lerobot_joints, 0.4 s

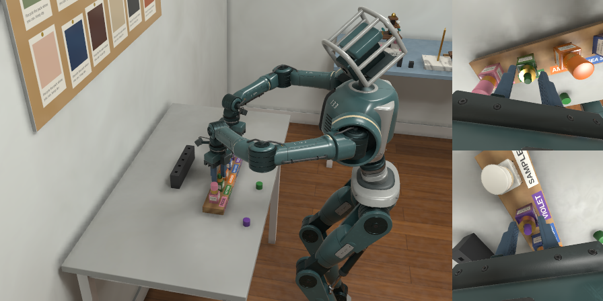R joints 84 20 -91 78 -95 86 161, 520 -71 81, 0 0 -100, -98 21 0, 35. L joints 91 32 -100 84 -88 80 -157, 520 153 84, 0 0 -100, -49 -87 0, 40. Torso joints 390. Base. Camera 141 1683 1208, 19 -82 -54, -98 -22 0
{"right_j1.pos": 83.7, "right_j2.pos": 20.1, "right_j3.pos": -90.8, "right_j4.pos": 78.3, "right_j5.pos": -95.1, "right_j6.pos": 85.6, "right_j7.pos": 160.6, "right_grip.pos": 32, "left_j1.pos": 90.5, "left_j2.pos": 31.7, "left_j3.pos": -100.4, "left_j4.pos": 84.2, "left_j5.pos": -88.3, "left_j6.pos": 80.1, "left_j7.pos": -156.9, "left_grip.pos": 36, "t1.pos": 390.3, "forward.pos": 0.0, "left.pos": 0.0, "turn_left.pos": 0.0}

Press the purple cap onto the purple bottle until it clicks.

{"right_j1.pos": 83.8, "right_j2.pos": 20.0, "right_j3.pos": -90.9, "right_j4.pos": 78.3, "right_j5.pos": -95.1, "right_j6.pos": 85.7, "right_j7.pos": 160.6, "right_grip.pos": 32, "left_j1.pos": 95.8, "left_j2.pos": 38.7, "left_j3.pos": -98.0, "left_j4.pos": 92.6, "left_j5.pos": -85.6, "left_j6.pos": 85.4, "left_j7.pos": -154.3, "left_grip.pos": 36, "t1.pos": 390.1, "forward.pos": 0.0, "left.pos": 0.0, "turn_left.pos": 0.0}
